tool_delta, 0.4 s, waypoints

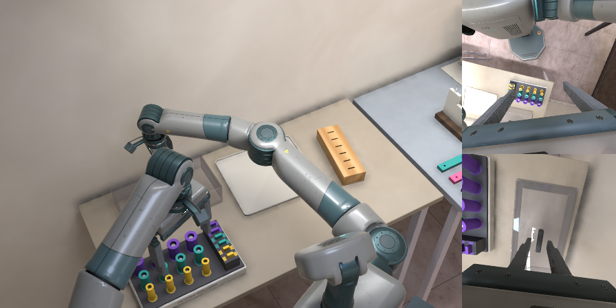R -274 1416 1208, 1 100 0, -46 0 89, 42. L -144 1062 703, 0 100 0, -65 0 -76, 128. Base. Camera 1550, -3 74 68, 100 4 0

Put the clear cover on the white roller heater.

R498502537500500500500 L500500500 B500500500
